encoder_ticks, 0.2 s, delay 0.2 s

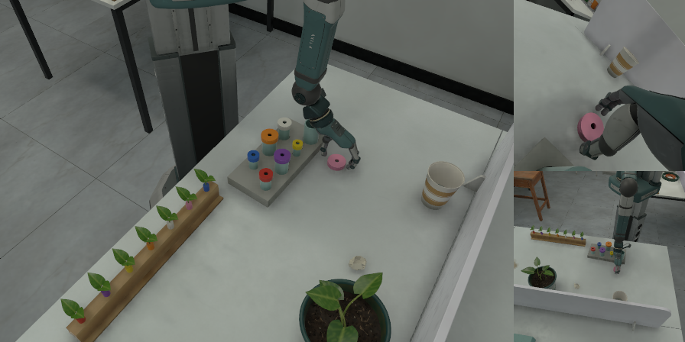R joints -43 84 101 -42 0, 389 327 26, 0 0 -100, 74 68 0, 65, tips 15 7 124, 24 87 125, 6 87 125. Torso joints 858. Base. Camera 1124 -114 938, -62 17 -76, 26 97 0
1560,3002,3195,1575,2051,65,15,7,124,24,87,125,6,87,125,858,0,0,2048

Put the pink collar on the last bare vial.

1560,3022,3176,1574,2051,66,15,6,124,24,87,125,6,87,125,858,0,0,2048
